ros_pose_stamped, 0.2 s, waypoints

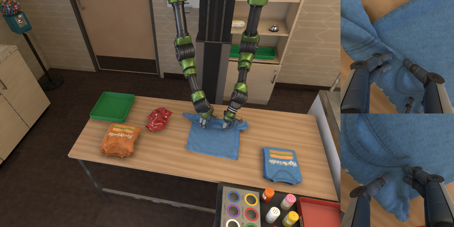R 411 26 24, 2 -2 -100, 88 -48 3, 21, tips 0 -20 145, 12 18 147, -12 18 147. L 414 169 24, -2 1 -100, 85 -53 -3, 21, tips 0 19 145, 12 -18 146, -12 -19 146. Base. Camera 1405 88 1190, -65 -20 -73, -23 97 -6
right_pose: {position: {x: 0.4107, y: 0.0262, z: 0.0242}, orientation: {x: 0.859, y: 0.511, z: 0.006, w: 0.013}}
right_gripper: {position: 0.0212}
right_thumb: {thumb_x: 0.0000, thumb_y: -0.0199, thumb_z: 0.1453}
right_index: {index_x: 0.0115, index_y: 0.0185, index_z: 0.1466}
right_middle: {middle_x: -0.0115, middle_y: 0.0183, middle_z: 0.1465}
left_pose: {position: {x: 0.4140, y: 0.1693, z: 0.0244}, orientation: {x: -0.874, y: -0.486, z: 0.007, w: 0.010}}
left_gripper: {position: 0.0207}
left_thumb: {thumb_x: 0.0000, thumb_y: 0.0195, thumb_z: 0.1454}
left_index: {index_x: 0.0115, index_y: -0.0182, index_z: 0.1464}
left_middle: {middle_x: -0.0115, middle_y: -0.0185, middle_z: 0.1462}
base: {forward: 0.0000, left: 0.0000, turn_left: 0.000}

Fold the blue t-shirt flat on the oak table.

right_pose: {position: {x: 0.4106, y: 0.0265, z: 0.0205}, orientation: {x: 0.859, y: 0.511, z: 0.006, w: 0.013}}
right_gripper: {position: 0.0215}
right_thumb: {thumb_x: 0.0000, thumb_y: -0.0200, thumb_z: 0.1453}
right_index: {index_x: 0.0115, index_y: 0.0183, index_z: 0.1464}
right_middle: {middle_x: -0.0115, middle_y: 0.0184, middle_z: 0.1462}
left_pose: {position: {x: 0.4139, y: 0.1696, z: 0.0208}, orientation: {x: -0.874, y: -0.485, z: 0.007, w: 0.010}}
left_gripper: {position: 0.0212}
left_index: {index_x: 0.0115, index_y: -0.0183, index_z: 0.1462}
left_middle: {middle_x: -0.0115, middle_y: -0.0182, middle_z: 0.1462}
